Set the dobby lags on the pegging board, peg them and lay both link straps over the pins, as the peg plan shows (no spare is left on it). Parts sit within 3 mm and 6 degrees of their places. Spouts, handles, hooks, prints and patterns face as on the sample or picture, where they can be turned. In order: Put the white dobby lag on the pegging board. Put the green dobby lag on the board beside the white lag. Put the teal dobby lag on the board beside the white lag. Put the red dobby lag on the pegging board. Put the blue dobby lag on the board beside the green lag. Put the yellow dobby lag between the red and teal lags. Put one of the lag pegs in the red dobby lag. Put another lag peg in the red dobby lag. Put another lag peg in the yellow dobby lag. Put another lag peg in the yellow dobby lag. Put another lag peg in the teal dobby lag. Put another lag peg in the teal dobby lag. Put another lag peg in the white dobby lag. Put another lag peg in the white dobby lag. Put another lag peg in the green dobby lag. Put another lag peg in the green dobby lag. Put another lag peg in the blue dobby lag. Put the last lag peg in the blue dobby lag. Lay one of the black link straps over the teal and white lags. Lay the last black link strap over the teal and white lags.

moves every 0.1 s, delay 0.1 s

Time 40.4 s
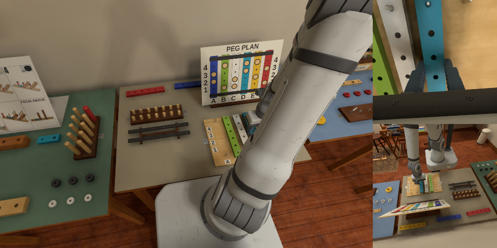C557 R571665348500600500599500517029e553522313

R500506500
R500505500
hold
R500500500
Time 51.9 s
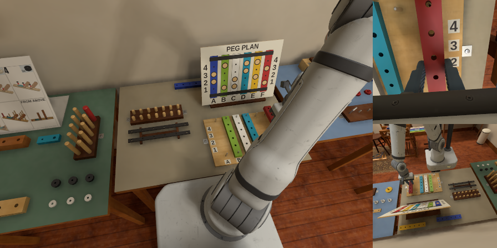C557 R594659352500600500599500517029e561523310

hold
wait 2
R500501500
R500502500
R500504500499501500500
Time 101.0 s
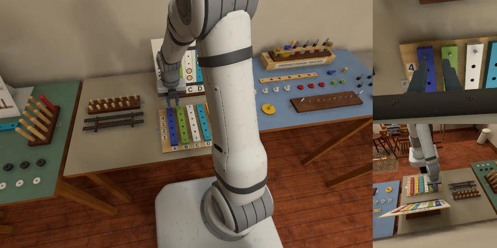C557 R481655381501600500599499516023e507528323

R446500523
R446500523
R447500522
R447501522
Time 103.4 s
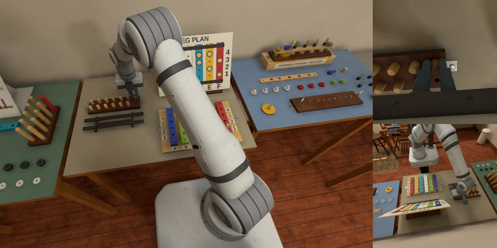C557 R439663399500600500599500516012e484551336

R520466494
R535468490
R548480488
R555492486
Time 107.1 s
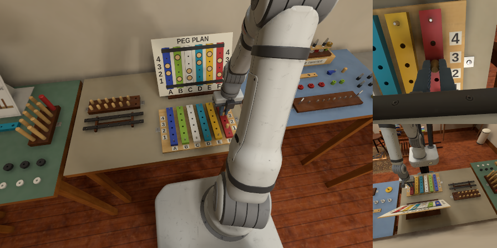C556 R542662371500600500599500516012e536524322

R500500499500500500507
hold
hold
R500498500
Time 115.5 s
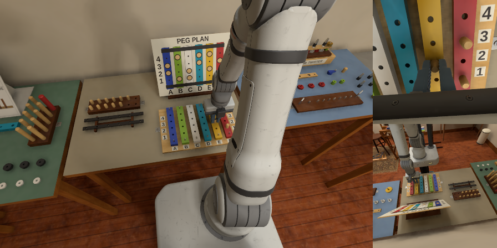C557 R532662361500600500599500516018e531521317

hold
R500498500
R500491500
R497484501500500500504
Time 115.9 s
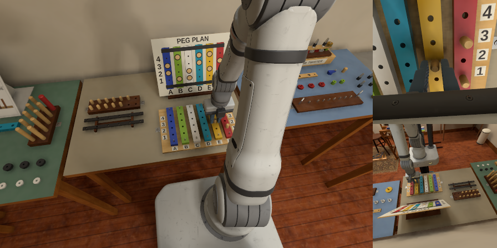C557 R532662360500600500599500516019e531521315

R481483507
R463486513
R452492517
R449497518
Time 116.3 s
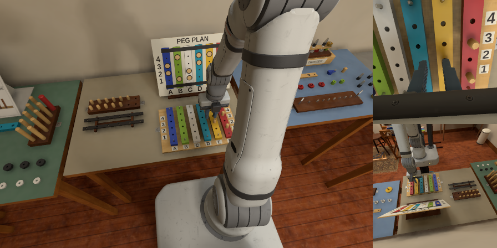C557 R522655364500600500599500516023e526520313

R448500518
R447500519
R447500518
R448500518
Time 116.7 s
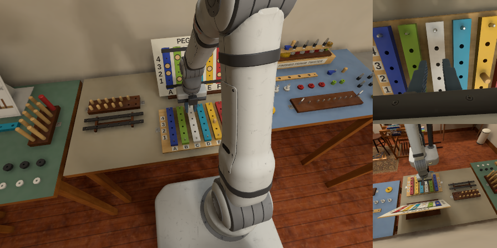C557 R500655372501600500599499516023e515523318

R448500519
R448500519
R447500519
R448500518
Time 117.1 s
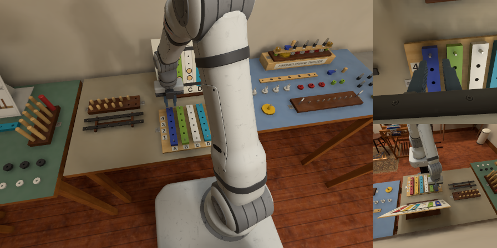C557 R478655380501600500599499516023e504529323

R448500518
R448500518
R448500519
R448500519
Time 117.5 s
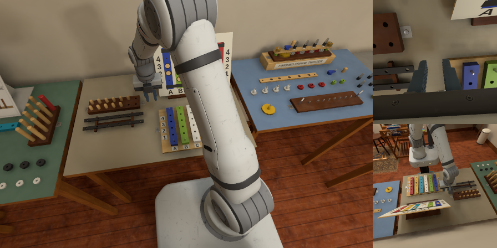C557 R457655388501600500599499516023e493538328

R449502518
R450506517
R460515514
R473522510
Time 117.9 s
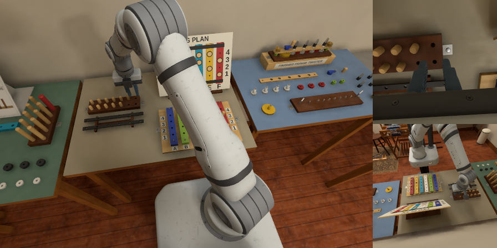C557 R436657396501600500599499516023e482550334

R487521505
R496515502
R501507500
hold
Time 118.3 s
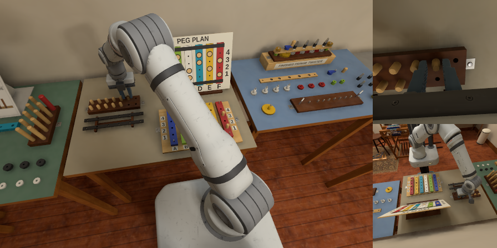C557 R431665398501600500599499516023e479555336

hold
hold
R500500500500500500476
hold
hold
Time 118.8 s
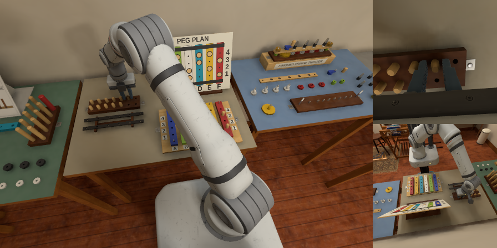C557 R431665398501600500599499516021e479555336

hold
hold
hold
R500495500
R500487499
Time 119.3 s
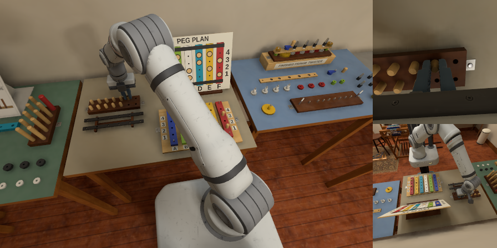C557 R431665398501600500599499516012e479555336

R506476498
R517466496
R532467494
R545478491
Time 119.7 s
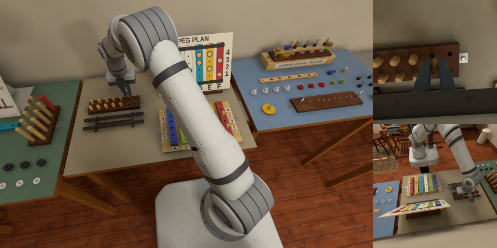C557 R435654397500600500599500516012e485545332

R552491490
R555497490
R555499490
R555500489
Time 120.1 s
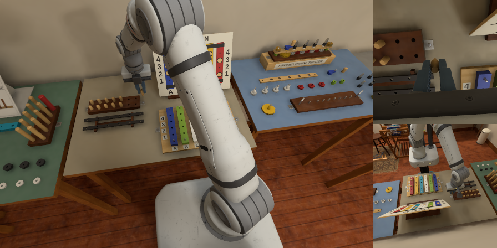C557 R457650392500600500599500516012e497535328

R555500489
R555500489
R555500490
R555500490
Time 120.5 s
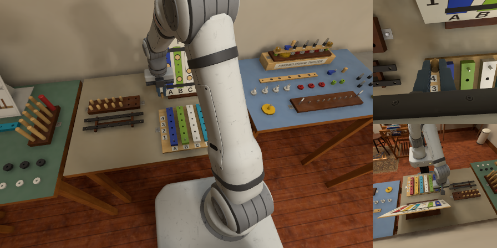C557 R480650388500600500599500516012e509528324

R555500489
R555500489
R554500490
R554500490
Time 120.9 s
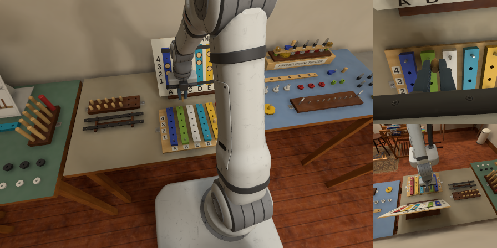C557 R503650383500600500599500516012e520524320

R554503489
R552508490
R542513492
R526517496
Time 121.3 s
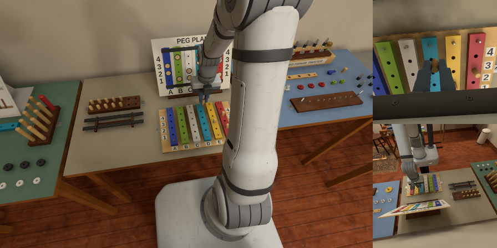C557 R524652379499600500599501516012e529523319

R511514498
R503507500
hold
R500500500501500500500
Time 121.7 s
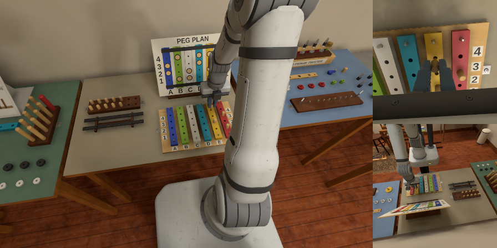C557 R529657378500600499599500516012e530524322

hold
hold
R500501500
R500504500
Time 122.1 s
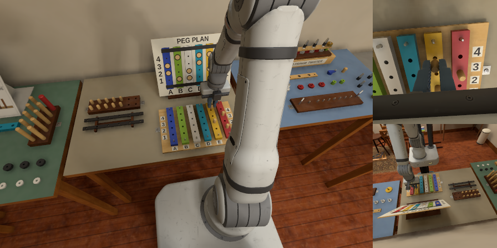C557 R529657378500600500599500516012e530524321

R500507500
R500508500
R500509499
R500510499
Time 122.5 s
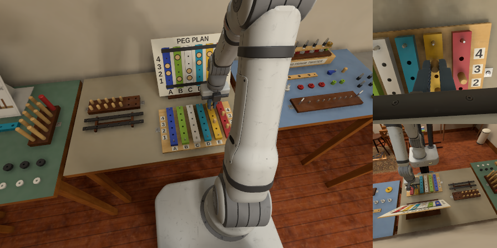C557 R529660378500600500599500516012e530525323

R500512499
R500513499
R500511499
R500508499
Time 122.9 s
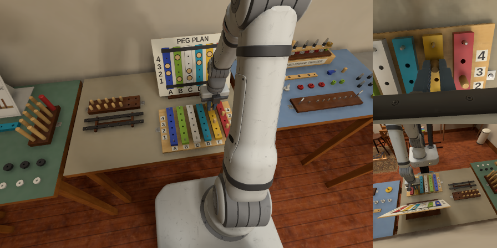C556 R529662378500600501599500516012e530526326

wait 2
R500504499
R500501499499500500510
R500500499499500500507
hold
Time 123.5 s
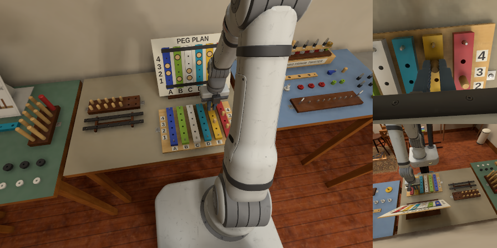C557 R529662378500600500599500516014e530526325

hold
R500499500
R500491500
R497484500500500500504
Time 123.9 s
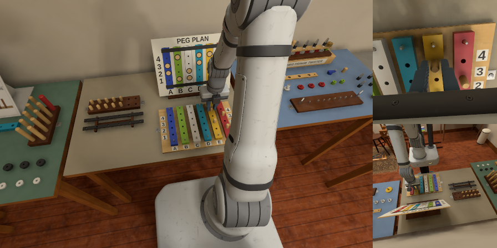C557 R529662378500600500599500516019e530526325

R481482501
R462486503
R450492505
R446496504
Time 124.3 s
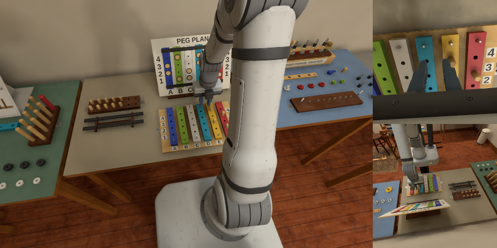C557 R516655379501600500599499516023e524524321

R446499504
R445500505
R445500505
R445500504
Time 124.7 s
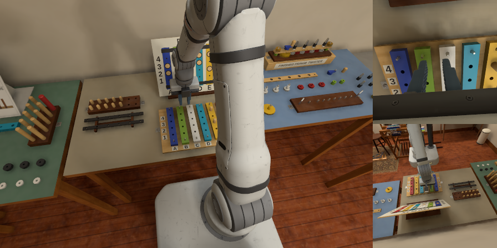C557 R493655381501600500599499516023e513526322

R446500504
R446500504
R446500504
R446500504500500501500
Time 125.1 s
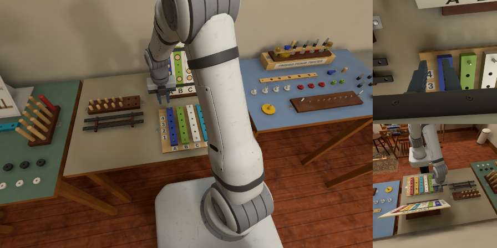C557 R473655383501600500599499516023e505530324

R446500504
R446500505
R445500505
R445500504
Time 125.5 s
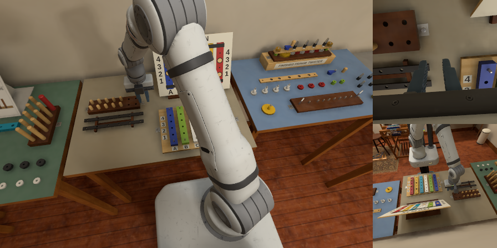C557 R448655385501600500599499516023e490538326

R446502504
R449506504
R460515503
R473522502
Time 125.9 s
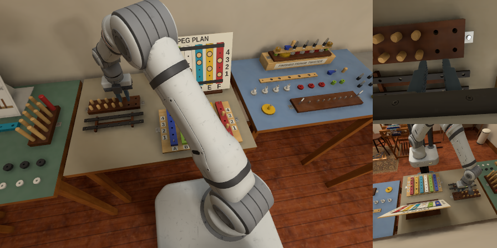C557 R427658387501600500599499516023e479548329

R487521501
R496515501
R500507500
hold
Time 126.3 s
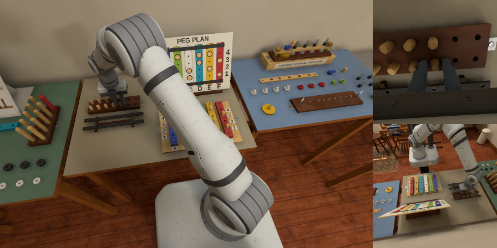C557 R424665387500600500599500516023e475552331

hold
R500500500500500500476
hold
hold
hold
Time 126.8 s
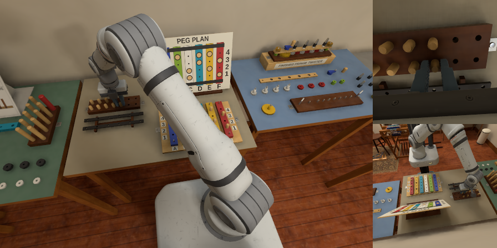C557 R424665387500600500599500516013e475553331

hold
hold
R500498500
R500491500
R502482499
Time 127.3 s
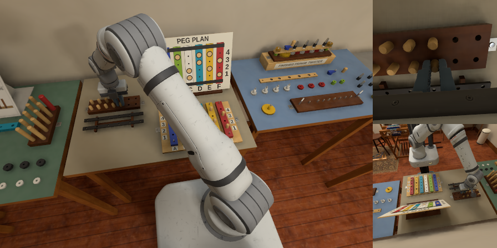C557 R424664387500600500599500516012e476552330

R511471497
R523466495
R537472493
R547484491
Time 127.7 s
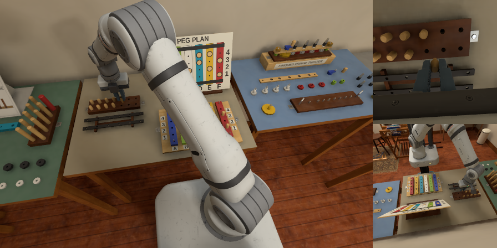C557 R432652385500600500599500516012e483542326

R552494490
R553498489
R554500489
R554500489
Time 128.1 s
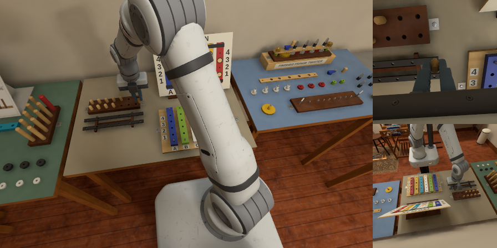C557 R454650381500600500599500516012e496532322

R554500489
R553499489
R553499489
R553500490
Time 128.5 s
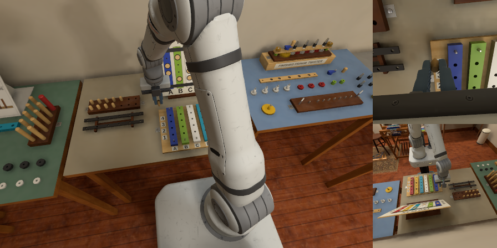C557 R477650376500600500599500516012e507525317

R554500490
R554500490
R554500489
R553502489
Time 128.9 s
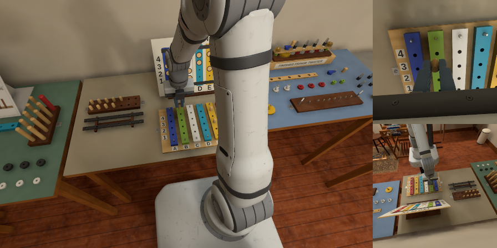C557 R499650372500600500599501516012e518521313

R551506490
R546511491
R532515494
R517516497
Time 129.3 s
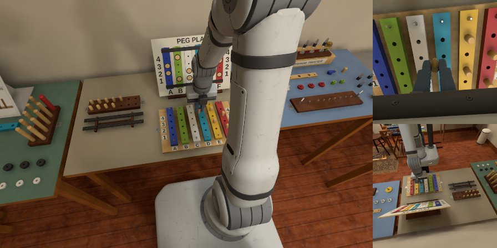C557 R517654368499600500599501516012e525520314

R506510499
R502504500
hold
hold
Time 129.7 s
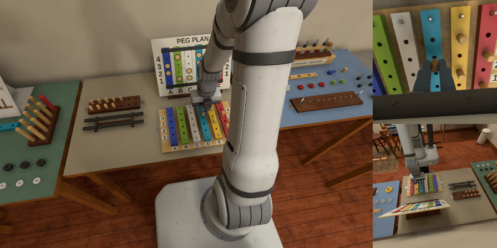C557 R519657367500600500599500516012e525521316

R499501500501500500500
R499504500
R499507500
R500508500
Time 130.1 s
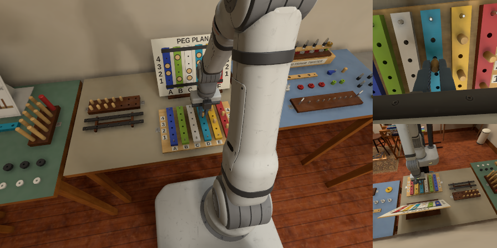C557 R519659367500600501599500516012e525522317

R500509499
R500510499
R500512499
R500513499
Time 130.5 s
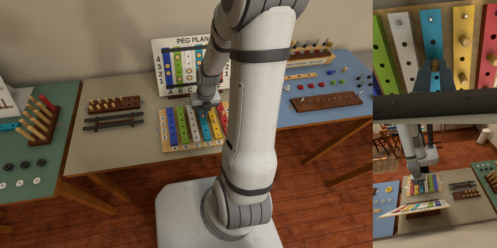C556 R519662368500600501599500516012e525523319

hold
R500507499
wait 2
R500504499
R500501499499500500510
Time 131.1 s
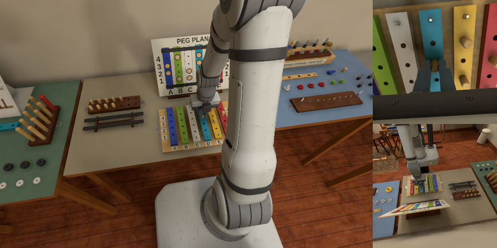C557 R519662368500600501599500516012e525523320

R500500499499500500507
hold
R500500499500500500500
R500498500
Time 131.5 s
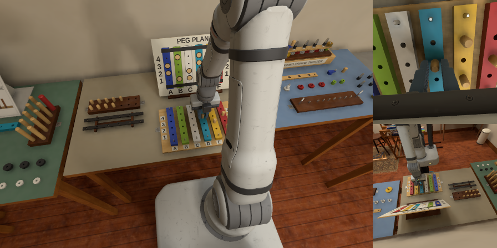C557 R519662367500600500599500516019e525523320

R500490500
R496483501500500500504
R479482506
R460486512
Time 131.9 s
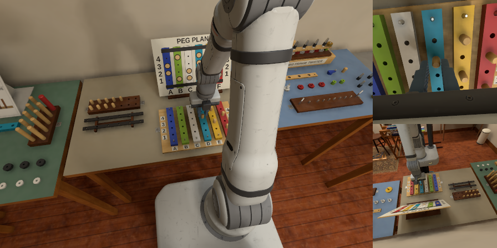C556 R515657368500600501599500516024e523521316

R448493516
R445497516
R445499516
R445500516
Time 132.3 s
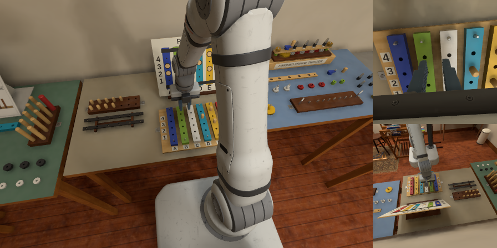C557 R496655374501600501599499516023e516523318

R445501516
R445500516
R444500516
R444500516500500501500
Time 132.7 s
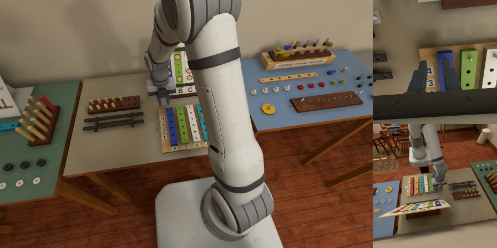C557 R471655382501600501599499516023e502530324

R445500516
R445499516
R445499516
R445500516
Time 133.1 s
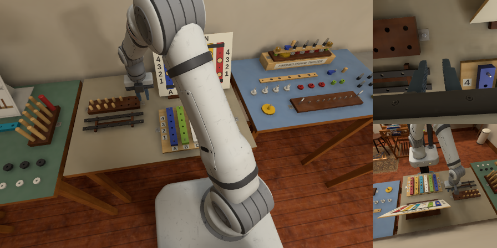C557 R447655389501600501599499516023e490539328

R445502516499500501500
R447505515
R457515512
R470523509
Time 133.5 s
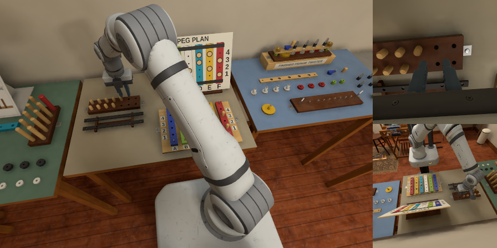C557 R426658395500600499599500516023e478552333

R485522505
R495515502
R500507500
hold
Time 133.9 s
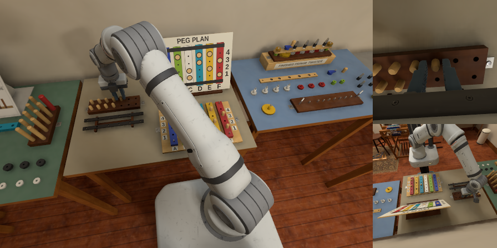C557 R422665396500600500599500516023e475558336

hold
hold
R500500500500500500476
hold
hold
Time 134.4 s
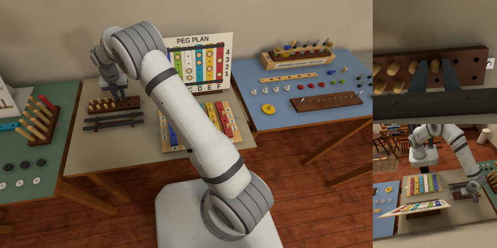C557 R422665396500600500599500516014e475558336

hold
R500498500
R500491500
R502482499
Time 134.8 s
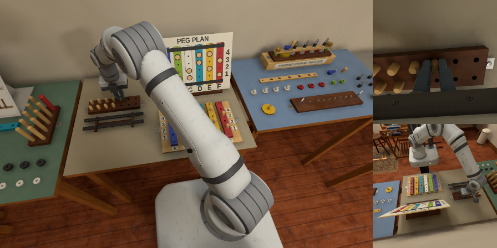C557 R422664396500600500599500516012e475558335

R510471497
R522465495
R537472493
R548484491
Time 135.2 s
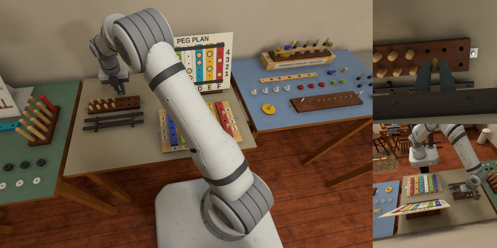C557 R431652395500600500599500516012e482547331

R552494489
R554497489
R554499489
R554500489
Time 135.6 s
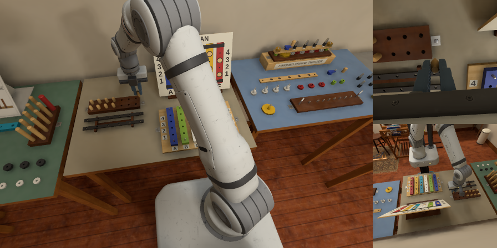C557 R453650390499600500599501516012e494536327

R553500489
R553500489
R554500489500500499500
R554500489
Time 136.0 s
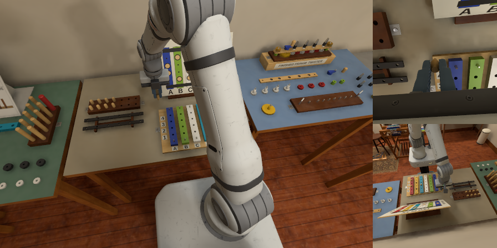C557 R475650385499600500599501516012e506529323

R553500489
R553500489
R554500489
R554501489
